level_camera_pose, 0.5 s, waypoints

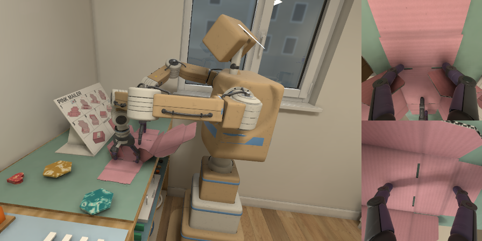R -183 503 958, -6 100 -2, 1 2 100, 126, tips 0 -72 146, 0 77 144. L -208 497 716, 2 98 20, -99 0 11, 84, tips 0 53 147, 0 -48 149. Base. Camera 530, 3 37 93, 100 -8 0
R454626489494600498501502600126t500500500i500500500 L448624429502598520401500511084t500500500i500500500 B500500500

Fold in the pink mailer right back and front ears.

R455628490495600495500505600077t500524505i500459508 L449625441502598521401500511099t500506500i500490498
